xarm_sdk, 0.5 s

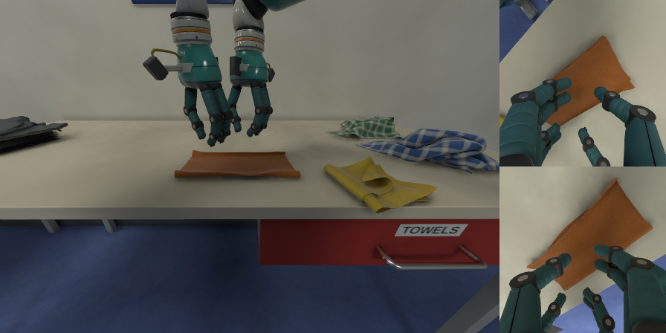R 580 10 888, -7 5 -100, -66 -76 0, 31, tips 0 -25 145, 12 23 147, -12 24 147. L 525 84 887, 7 -3 -100, 66 75 2, 31, tips 0 25 145, 12 -23 147, -12 -24 146. Base. Head 0 26. Camera 192 0 975, 90 0 -44, 0 -100 0
right.set_servo_cartesian([580.3, 9.6, 888.4, 179.8, 4.9, -41.0])
right.set_gripper_position(211)
right.move_thumb(0.0, -24.7, 145.2)
right.move_index(11.5, 23.5, 146.7)
right.move_middle(-11.5, 23.8, 146.7)
left.set_servo_cartesian([524.8, 84.3, 886.6, 178.9, 4.2, 138.8])
left.set_gripper_position(211)
left.move_thumb(0.0, 24.9, 145.3)
left.move_index(11.5, -23.4, 146.7)
left.move_middle(-11.5, -23.8, 146.5)
base.move(0.0, 0.0, 0.0)
head.move(0.0, 25.8)

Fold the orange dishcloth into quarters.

right.set_servo_cartesian([581.1, 34.3, 884.7, 180.5, 5.9, -24.8])
right.set_gripper_position(210)
right.move_thumb(0.0, -24.6, 145.3)
right.move_index(11.5, 23.8, 146.7)
right.move_middle(-11.5, 23.6, 146.7)
left.set_servo_cartesian([506.7, 70.0, 882.8, 179.6, 5.6, 154.6])
left.move_thumb(0.0, 24.8, 145.4)
left.move_index(11.5, -23.3, 146.7)
left.move_middle(-11.5, -23.7, 146.5)
base.move(0.2, -0.2, 0.0)
